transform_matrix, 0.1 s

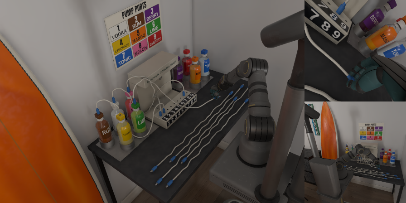R 463 -374 39, -3 -9 -100, 92 -38 0, 8, tips 13 29 105, 20 49 105, 5 50 106. Base. Camera -172 797 1072, 56 -55 -62, -75 -65 -11
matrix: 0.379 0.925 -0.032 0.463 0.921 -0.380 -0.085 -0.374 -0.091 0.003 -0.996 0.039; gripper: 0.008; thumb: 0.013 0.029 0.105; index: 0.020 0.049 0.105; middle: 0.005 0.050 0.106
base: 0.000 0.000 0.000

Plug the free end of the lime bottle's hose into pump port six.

matrix: 0.379 0.925 -0.032 0.463 0.921 -0.380 -0.085 -0.374 -0.091 0.003 -0.996 0.044; gripper: 0.000; thumb: 0.015 0.050 0.096; index: 0.018 0.039 0.102; middle: 0.004 0.040 0.101
